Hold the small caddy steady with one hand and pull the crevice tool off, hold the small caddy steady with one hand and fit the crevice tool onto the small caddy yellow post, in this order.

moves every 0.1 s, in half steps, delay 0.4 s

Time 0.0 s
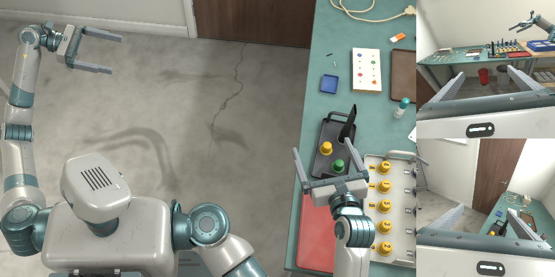C560 R557750389488526596599493514128e546775254 L407753483596527489489496401128e316789430

R498498498 L498498498
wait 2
R498500500
R498500500498500500500e502482498
R500502504496500502500e504472498
R500502504494500503500e503464494
R501504508494500503500e503456494
R501506508494502503500e501452494
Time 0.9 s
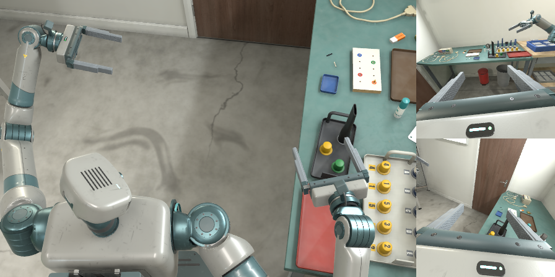C560 R557750389488526596599493514128e546775254 L407753483596527489489496401128e316789430

R501508512492502503500e504440496
R501510512490502505500e504436496
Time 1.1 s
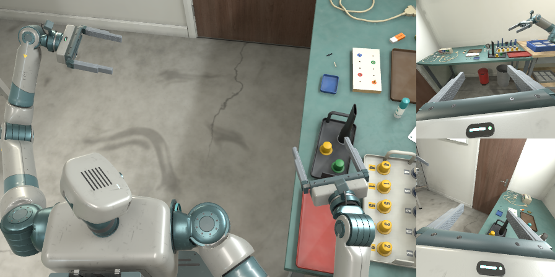C560 R557750390488527596599494514128e546773254 L407753483596527489489496401128e316789430

R502512514490502505500e504426500
R504516516489502505500e506424503
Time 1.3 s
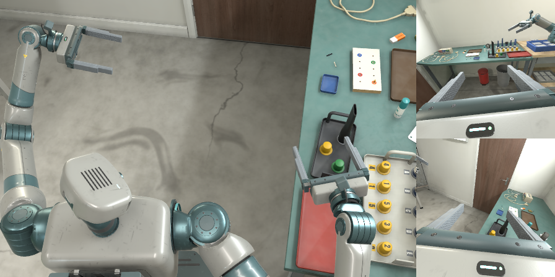C560 R557751391488529595599495514128e546770253 L407753483596527489489496401128e316789430

R506518517489504505500e504418504
R508520519487504506500e507410509
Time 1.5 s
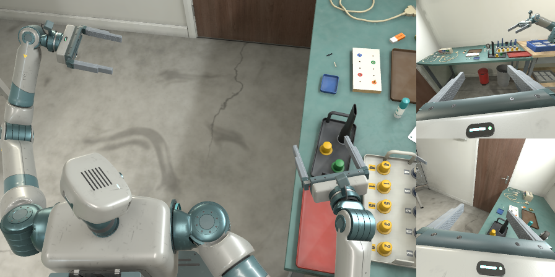C560 R558751392488531594599496513128e546766253 L407753483596527489489496401128e316789430

R508522519487506506500e506408513
R510526519487506506500e506406519
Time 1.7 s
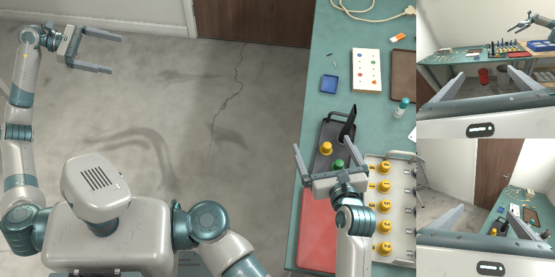C560 R558753393488534593599498513128e547760252 L407753483596527489489496401128e316789430

R510530519487506506500e505402524
R512532519485506506500e505396530
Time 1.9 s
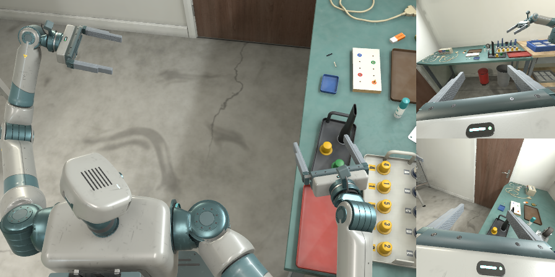C560 R559754395489537592599501512128e547754253 L407753483596527489489496401128e316789430

R514536519485508506500e506398536
R516540518483510506500e507396542
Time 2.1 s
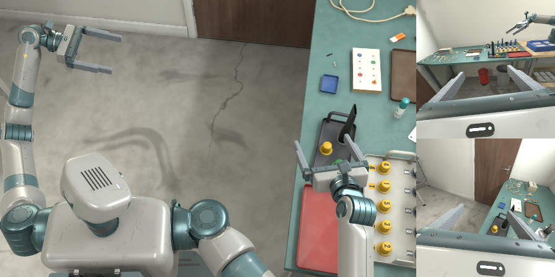C560 R559756397489540591599503511128e547746254 L407753483596527489489496401128e316789430

R518542518482510504500e507398547
R520544516482510504500e506398556
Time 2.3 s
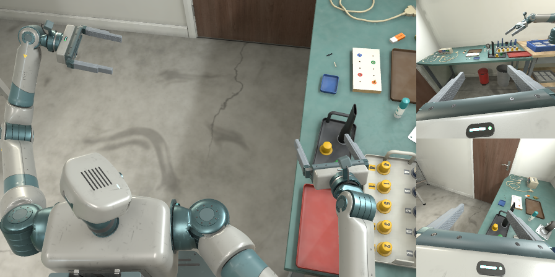C560 R560759399490544589599505509128e548739255 L407753483596527489489496401128e316789430

R520548514482510504500e507402560
R521550510482512502500e505404566
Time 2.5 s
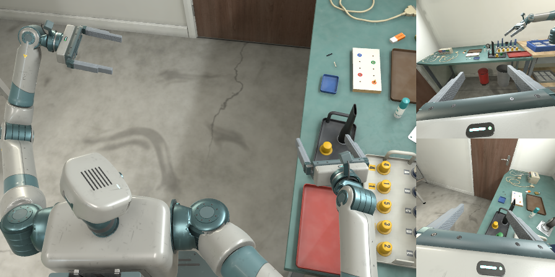C560 R562762400491548587600507506128e548730258 L407753483596527489489496401128e316789430

R523552508482512502500e506408570
R525552505482512502500e506414574
